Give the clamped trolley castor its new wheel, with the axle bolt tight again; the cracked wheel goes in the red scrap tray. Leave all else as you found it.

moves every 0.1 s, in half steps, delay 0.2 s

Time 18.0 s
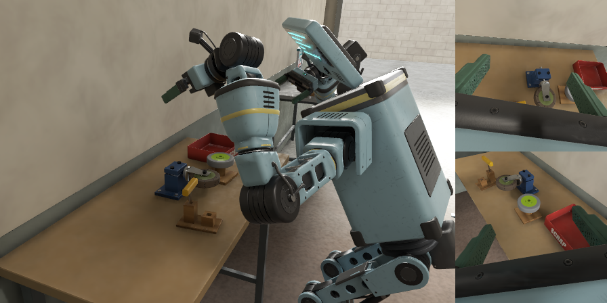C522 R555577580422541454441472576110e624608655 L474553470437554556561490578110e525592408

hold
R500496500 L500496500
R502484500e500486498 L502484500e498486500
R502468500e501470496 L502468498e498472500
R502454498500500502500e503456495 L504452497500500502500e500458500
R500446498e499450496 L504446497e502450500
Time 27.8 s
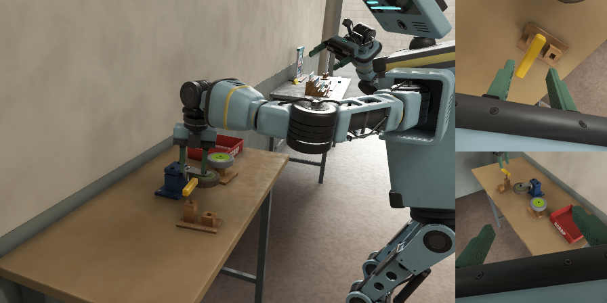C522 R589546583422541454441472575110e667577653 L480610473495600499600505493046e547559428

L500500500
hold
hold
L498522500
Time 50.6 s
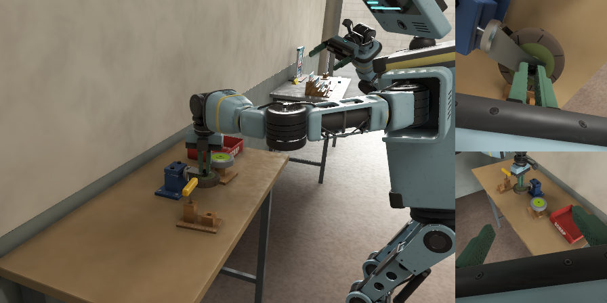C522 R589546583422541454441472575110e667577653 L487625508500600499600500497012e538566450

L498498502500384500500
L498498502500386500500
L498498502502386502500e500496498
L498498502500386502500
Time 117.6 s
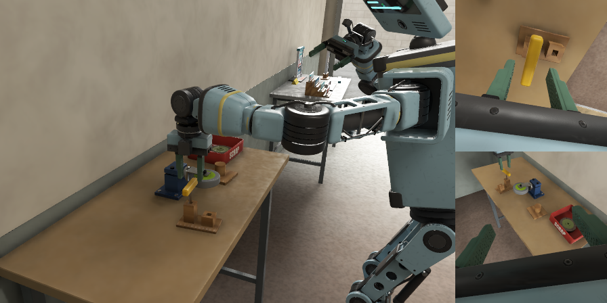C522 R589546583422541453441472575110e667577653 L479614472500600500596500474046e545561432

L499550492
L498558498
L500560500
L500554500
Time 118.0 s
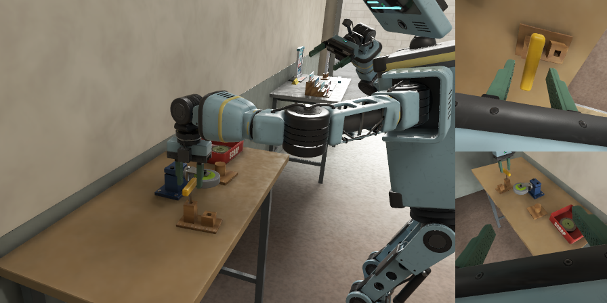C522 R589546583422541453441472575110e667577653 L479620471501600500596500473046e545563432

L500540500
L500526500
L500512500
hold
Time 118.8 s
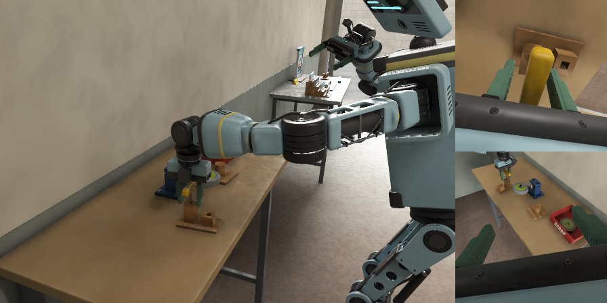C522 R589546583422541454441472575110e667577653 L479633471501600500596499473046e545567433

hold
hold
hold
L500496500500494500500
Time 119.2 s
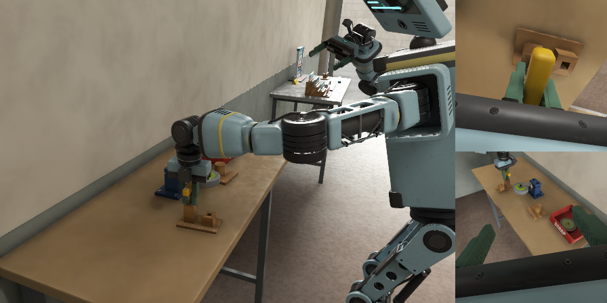C522 R589546583422541453441472575110e667577653 L479633471500600500596500473018e545567433

L500476500500462500500
L500454500500426500500
L500440500500406500500e501476494
L498438500500398500500
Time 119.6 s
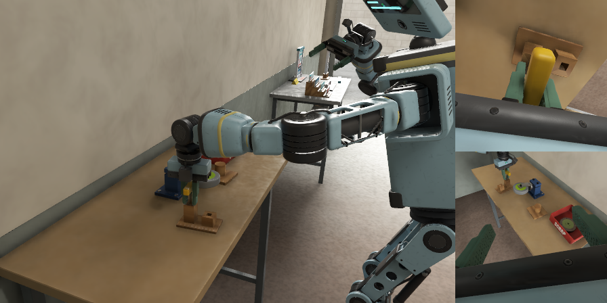C522 R589546583422541453441472575110e667577653 L479631471500600500599500484018e545566433

L498438500500398500500
L500440502500396502500
L501444506500396502500
L504452514500396500500
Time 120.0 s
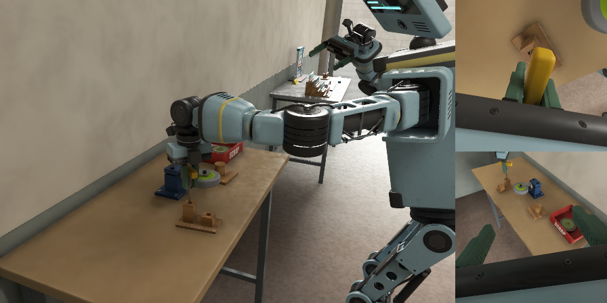C522 R589546583422541454441472575110e667577653 L479618471501600500584499554018e545562432

L506462523500394498500
L507472531500396498500
L509482541500396500500e489492518
L512490551500396500500e489492520
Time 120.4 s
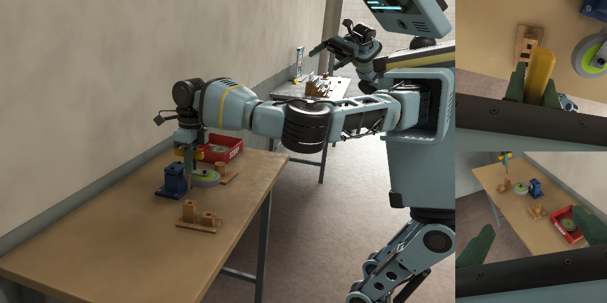C522 R589546583422541453441472575110e667577653 L479608474500600500522500598018e544560433

L513496555500398500500
L513498557502400500500
L514502559502400498500
L514502559502396498500
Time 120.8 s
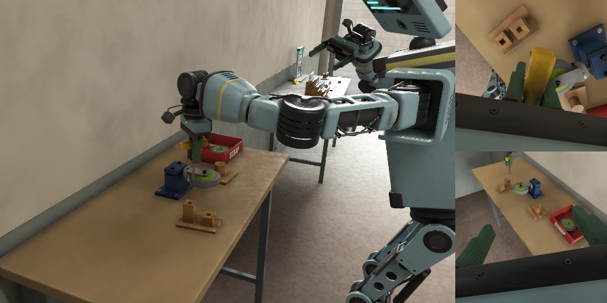C522 R589546583422541454441472575110e667577653 L482605484499600500448500586018e542559437

L514502561500394500500
L514502561500396500500
L514502559500400500500
L513502555500406500500
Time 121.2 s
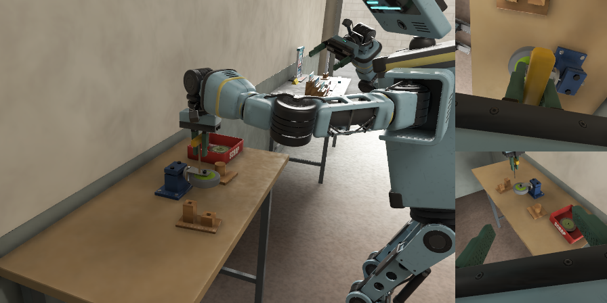C522 R589546583422541454441472575110e667577653 L484605497500600500403500526018e539560443

L508500535502438500500
L502500512502476500500
hold
hold
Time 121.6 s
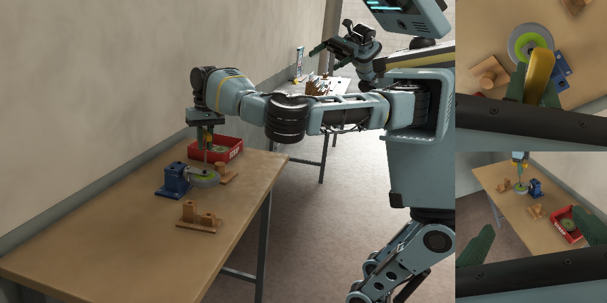C522 R589546583422541454441472575110e667577653 L487606508499600500407499464018e537561450

L497502505e499492504
L495508509
L497514507
L500520502
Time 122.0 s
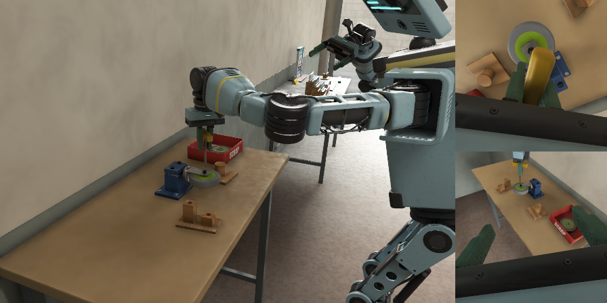C522 R589546583422541453441472575110e667577653 L487606508500600500407500462018e537560450

L500518500
L500514500
L502508502
L505506503
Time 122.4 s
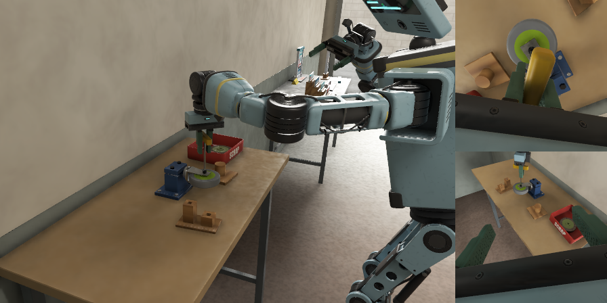C522 R589546583422541454441472575110e667577653 L486609509500600500407500462018e537561451

L501506506
L497506505500500498500
L494506501
L493506495
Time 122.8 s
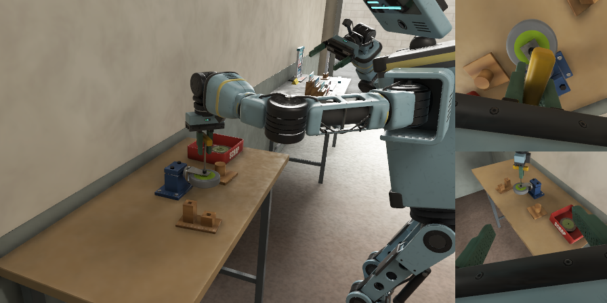C522 R589546583422541453441472575110e667577653 L486610509499600500407499462018e537561451

L497506492
L503506493
L502508498
L500510500498506500500
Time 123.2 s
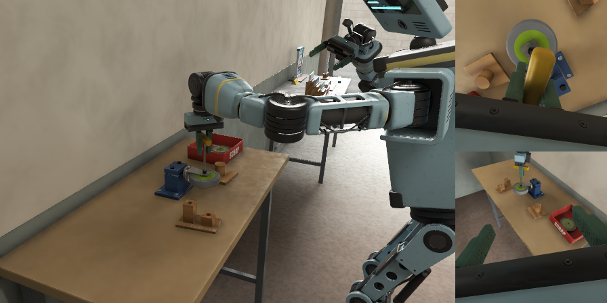C522 R590546583422541454441472576110e667577653 L486610509500600500407500462018e537562451

L502510502498544498500
L502510502498584500500
L504510499500604500500
L504510497500608500500
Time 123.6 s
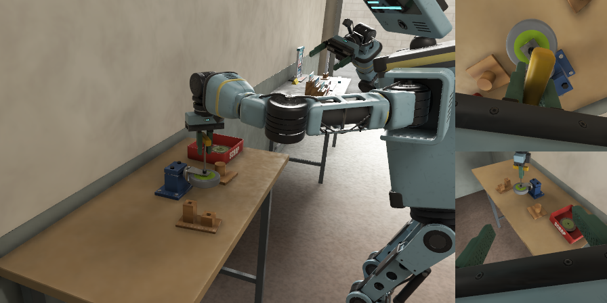C522 R590546583422541453441472575110e667577653 L486610509499600500403499474018e537562451

L504510497500608500500
L504510497498608500500
L503510495498610500500
L501510496500608500500
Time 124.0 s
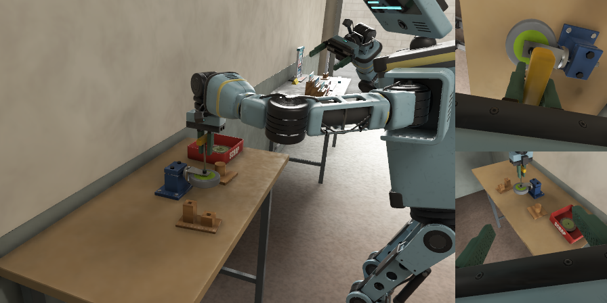C522 R590546583422541453441472575110e667577653 L487610509500600500408499540018e537562450

L501510496500608500500e501496494
L499510496500606500500e501494494
L499510496500594500500
L499510496500582500500
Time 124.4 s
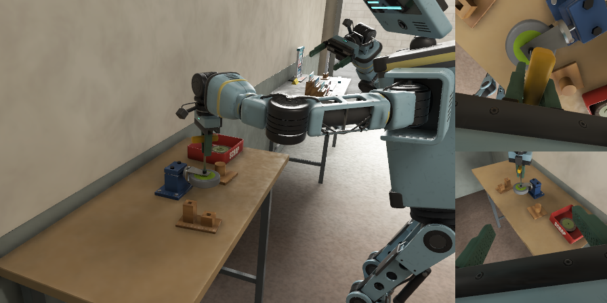C522 R590546583422541453441472575110e667577653 L488610508500600500464500593018e538561449

L497510496500576500500
L497510496500574500500
L497510496500572500500
L498510498500574500500
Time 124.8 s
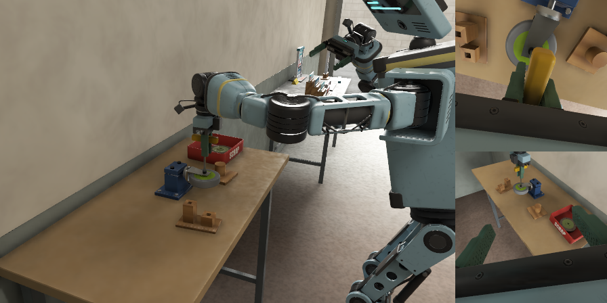C522 R590546583422541454441472575110e667577653 L488610507500600500536500593018e538561449

L498510498500574500500
L496510499500574500500
L496506499500574500500
L496504499500574500500
